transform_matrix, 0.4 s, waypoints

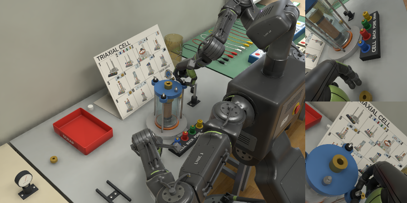R 349 13 199, -1 0 -100, 100 0 -1, 9, tips 17 30 107, 18 62 107, 6 45 63, -10 43 56, -22 42 51. L 254 287 47, -1 0 -100, -50 87 0, 36, tips 15 -22 124, 24 -72 125, 6 -74 125, -10 -41 65, -21 -39 59. Base. Camera -288 909 965, 53 -59 -62, -74 -67 1
right matrix: -0.001 1.000 -0.006 0.349 1.000 0.001 -0.003 0.013 -0.003 -0.006 -1.000 0.199; gripper: 0.009; thumb: 0.017 0.030 0.107; index: 0.018 0.062 0.107; middle: 0.006 0.045 0.063; ring: -0.010 0.043 0.056; little: -0.022 0.042 0.051
left matrix: -0.865 -0.501 -0.006 0.254 -0.501 0.865 0.001 0.287 0.004 0.004 -1.000 0.047; gripper: 0.036; thumb: 0.015 -0.022 0.124; index: 0.024 -0.072 0.125; middle: 0.006 -0.074 0.125; ring: -0.010 -0.041 0.065; little: -0.021 -0.039 0.059
base: 0.000 0.000 0.000

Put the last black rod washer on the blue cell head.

right matrix: -0.002 1.000 -0.006 0.349 1.000 0.002 -0.003 0.013 -0.003 -0.006 -1.000 0.199; gripper: 0.000; thumb: 0.017 0.032 0.105; index: 0.019 0.057 0.105; ring: -0.011 0.042 0.056; little: -0.021 0.041 0.052
left matrix: -0.866 -0.501 -0.005 0.255 -0.501 0.866 0.001 0.287 0.004 0.004 -1.000 0.017; gripper: 0.038; thumb: 0.015 -0.021 0.124; index: 0.024 -0.073 0.125; ring: -0.010 -0.041 0.066
